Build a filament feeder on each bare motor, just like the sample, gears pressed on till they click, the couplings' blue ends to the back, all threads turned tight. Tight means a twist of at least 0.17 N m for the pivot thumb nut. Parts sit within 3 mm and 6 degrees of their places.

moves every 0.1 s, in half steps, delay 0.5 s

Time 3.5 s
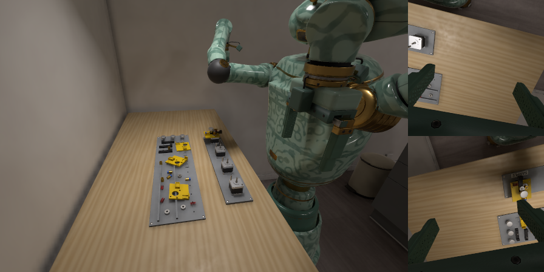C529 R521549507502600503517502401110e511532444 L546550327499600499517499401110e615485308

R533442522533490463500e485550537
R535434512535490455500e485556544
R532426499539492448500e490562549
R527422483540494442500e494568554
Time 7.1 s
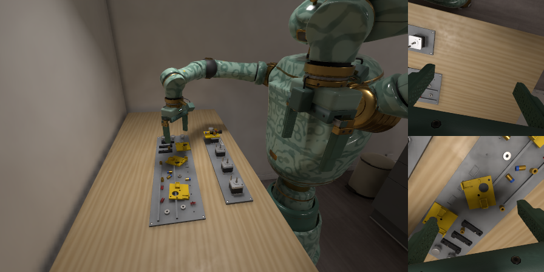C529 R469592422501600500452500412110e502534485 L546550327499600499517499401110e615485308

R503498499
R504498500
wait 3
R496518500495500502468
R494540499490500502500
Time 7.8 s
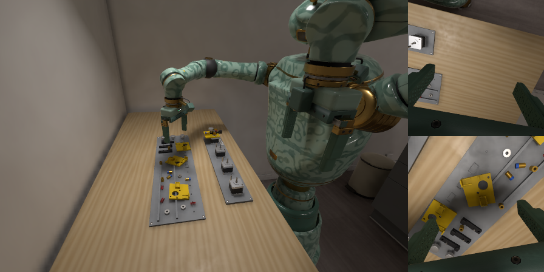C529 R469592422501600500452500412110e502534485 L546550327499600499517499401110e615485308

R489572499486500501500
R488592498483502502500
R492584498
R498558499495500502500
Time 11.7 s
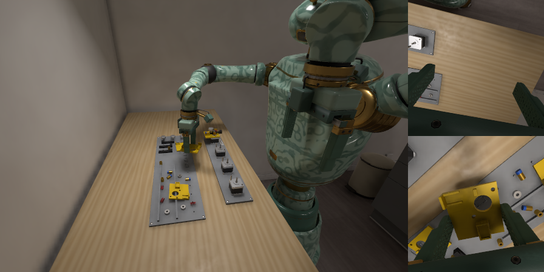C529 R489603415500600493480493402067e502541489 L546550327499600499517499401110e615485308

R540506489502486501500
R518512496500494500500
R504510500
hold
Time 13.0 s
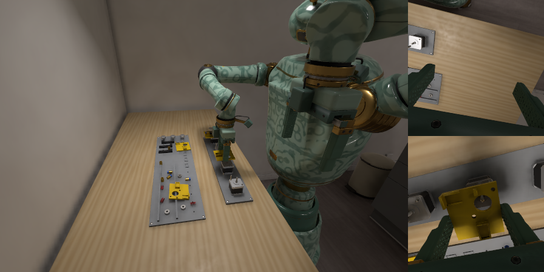C529 R516607408500600499515499401067e502541477 L546550327499600499517499401110e615486308

R500516500
R500512500
R500510500
R502508501
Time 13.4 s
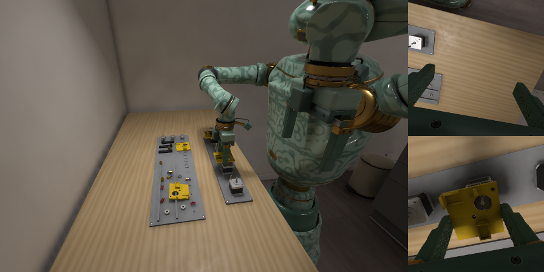C529 R516609408501600499515499401067e502543477 L546550328499600499517499401110e615486308

R502508501
hold
R500500500
hold
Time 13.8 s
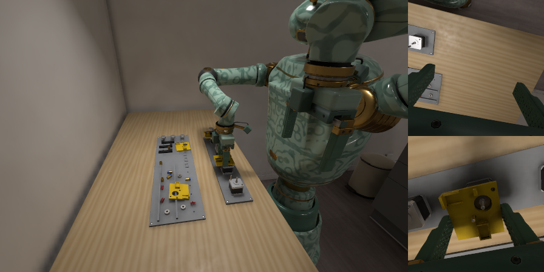C529 R516612408501600499515499401067e502545477 L546550327499600499517499401110e615486308

hold
R500500500500500500511
hold
hold
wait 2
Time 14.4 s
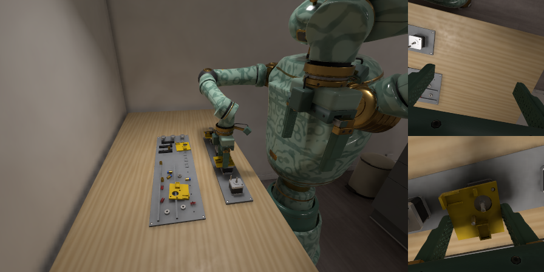C529 R516613408501600499515499401067e502545477 L546550327499600499517499401110e615486308

hold
R502480501
R500464500
R500458500
R498464504500504500503
R485478515500516500500
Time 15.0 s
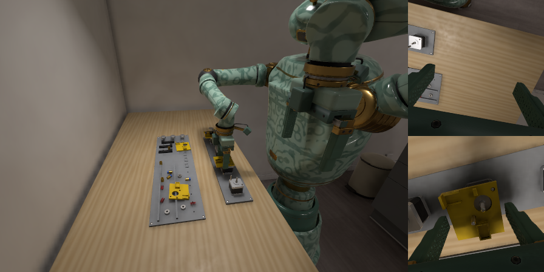C529 R516613408501600499515499401078e502545477 L546550327499600499517499401110e615486308

R468492530500530500500e500506538
R447500553500552500500e501514562
R427500572500570500500e505512580
R417500583502580501500e509510584
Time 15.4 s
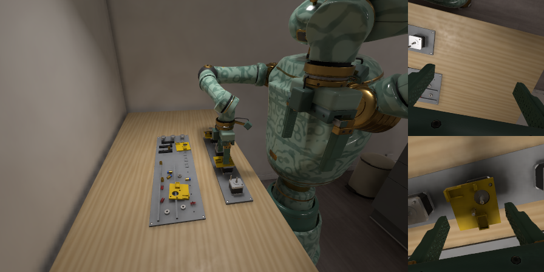C529 R516606408500600499514499401081e502541477 L546550327499600499517500401110e615486308

R414500585502584501500
R413500587502586501500
R411498586502586501500
R412498585502582501500
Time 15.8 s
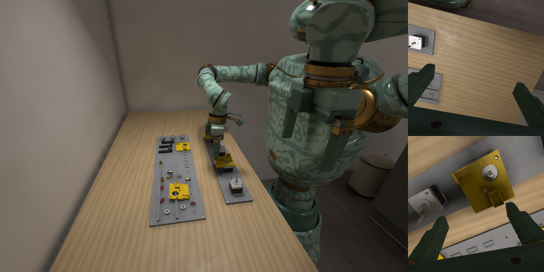C529 R506605418500600499480499402081e502542489 L546550327499600499517500401110e615486308

R419502579501578503500
R433516566501564503500
R449528550500550500500
R472532528500528500500
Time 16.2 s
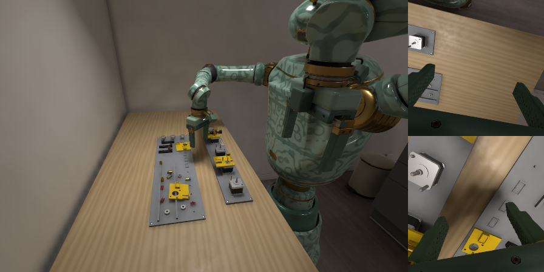C529 R488605436500600500427500432081e506544505 L546550327499600499517500401110e615486308

R490530510
R499518502501502503500
R500506500
hold
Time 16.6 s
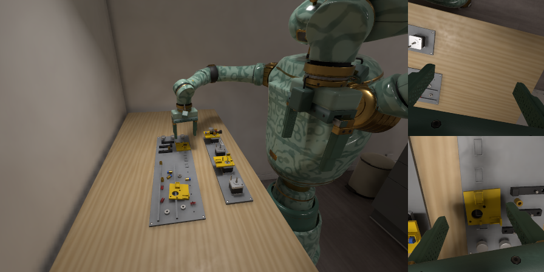C529 R473608450500600500403500474081e509547512 L546550328499600499517500401110e615486308

hold
R503506499
R503514499
R503524499
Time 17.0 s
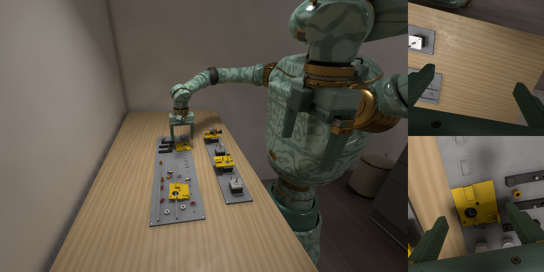C529 R472612452500600500402500479081e509549513 L546550327499600499517499401110e615486308

R500528500
R500530500
R500526500
R502524501
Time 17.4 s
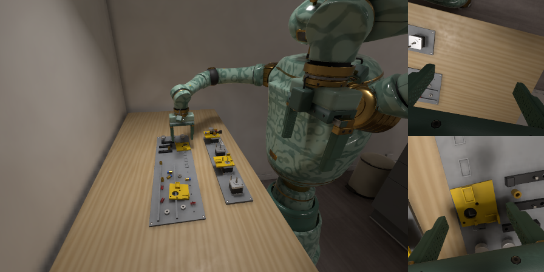C529 R472614452499600500402499479081e509550513 L546550327499600499517499401110e615486308

R502520501
R501512498
R501508498
hold
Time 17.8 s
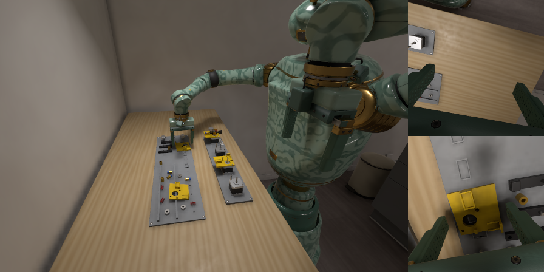C529 R472620452500600500402500479081e509553512 L546550327499600499517499401110e615486308

hold
R500498500500500500475
hold
hold
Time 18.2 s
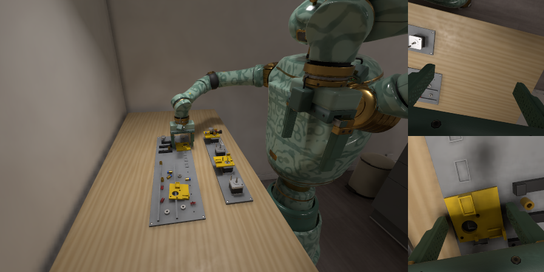C529 R472623452500600500402500479081e509554511 L546550327499600499517499401110e615486308

hold
hold
hold
R502482501
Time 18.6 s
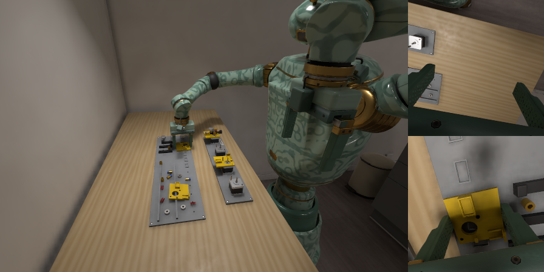C529 R472623452500600500402500479067e509555511 L546550327499600499517499401110e615486308

R502460501
R503430499500504500500
R509414496500510500500
R530426491501532498500
R550452483501556498500
R570478476500580500500e504518505
R584492470500596500500
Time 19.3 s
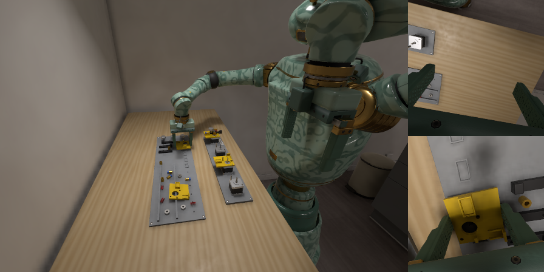C529 R472618452499600500402499479067e509550512 L546550327499600499517499401110e615486308

R589500468501602498500
R589502466499602497500
R589502466498602499500
R587500469500600500500
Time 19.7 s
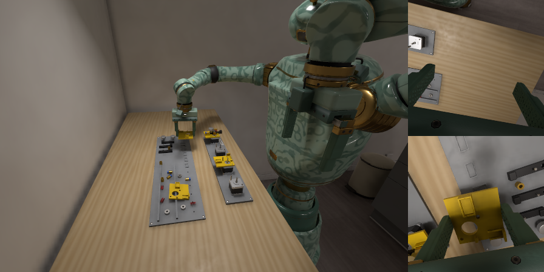C529 R479605449500600500400500508067e509547514 L546550327499600499517499401110e615485308

R575500474501586498500
R559500479501568498500
R533504488500542500500
R516506495500520500500
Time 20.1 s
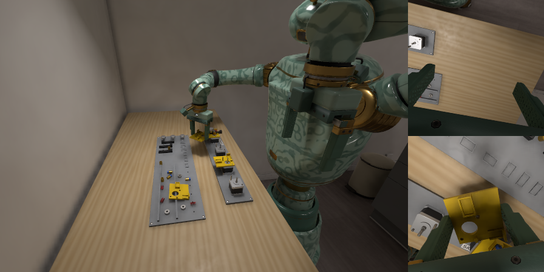C529 R497605442500600500430500572067e510555512 L546550327499600499517500401110e615485308

hold
hold
R500500500
hold
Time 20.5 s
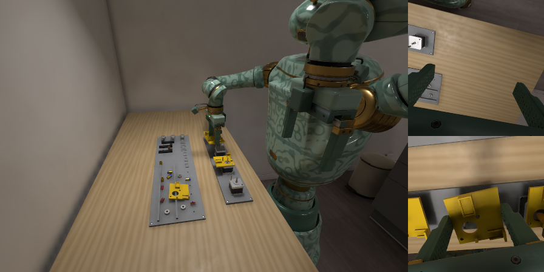C529 R511605437500600500480500598067e510562507 L546550327499600499517500401110e615485308

hold
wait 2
R499500502
hold
hold
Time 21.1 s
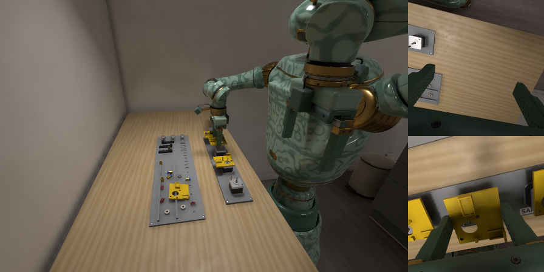C529 R512606436500600500484500599067e510562507 L546550327499600499517499401110e615485308

hold
R501504498
R501508498
R500512500
R500512500
R502512501
R502514501
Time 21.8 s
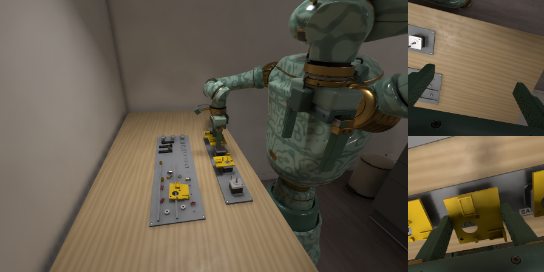C529 R512606437500600500484500599067e510562507 L546550327499600499517499401110e615485308

R500516500
R500514500e499498502
R502512501
R502512501
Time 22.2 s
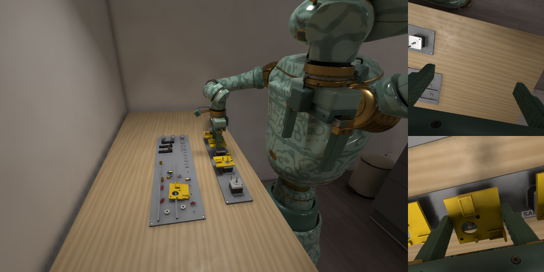C529 R512609436501600500484500599067e510564507 L546550327499600499517499401110e615485308

R500508500
R500506500
hold
hold
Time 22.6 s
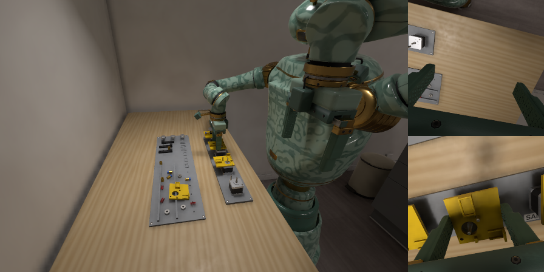C529 R512612437500600500484500599067e510564508 L546550327499600499517499401110e615486308

hold
R500500500500500500511
hold
hold
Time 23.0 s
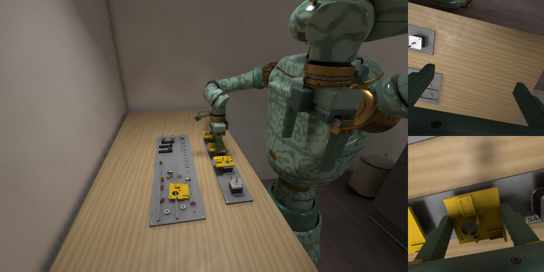C529 R512613437500600500484500599067e511565508 L546550327499600499517499401110e615486308

hold
hold
hold
hold
L499500497502500501500
